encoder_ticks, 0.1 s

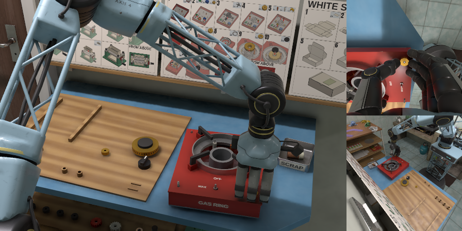R joints -14 52 -64 109 56 59 97, 594 -324 88, -1 0 -100, -99 -12 1, 20, tips 0 -22 176, 30 16 177, 0 21 178, -30 16 178. Torso joints 473. Camera -262 -446 857, 78 31 -55, 37 -93 0
1893,2638,1322,3283,2681,2715,3155,20,0,-22,176,30,16,177,0,21,178,-30,16,178,473

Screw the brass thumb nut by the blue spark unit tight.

1878,2669,1286,3283,2716,2745,3381,5,0,-18,175,30,15,177,0,16,177,-30,17,178,473
